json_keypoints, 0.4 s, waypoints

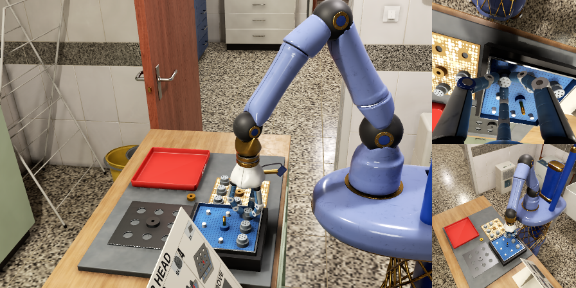R 405 143 85, 1 0 -100, 28 96 0, 22, tips 0 -18 147, 16 10 147, -16 9 147. Base. Camera 287 1148 841, 17 -86 -48, -98 -17 -5
{"arm": {"points": [404.2, 142.5, 205.3, 399.3, 122.6, 85.2, 410.9, 162.6, 85.4], "thumb": [0.0, -18.2, 146.8], "index": [16.4, 10.0, 147.0], "middle": [-16.5, 9.5, 147.1]}, "base": [0.0, 0.0, 0.000]}

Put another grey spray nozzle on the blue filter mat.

{"arm": {"points": [412.9, 123.9, 232.0, 405.7, 96.2, 111.9, 421.9, 151.9, 112.1], "thumb": [0.0, -27.5, 146.7], "index": [23.9, 14.2, 146.8], "middle": [-23.9, 13.7, 146.9]}, "base": [-0.1, 0.0, 0.000]}
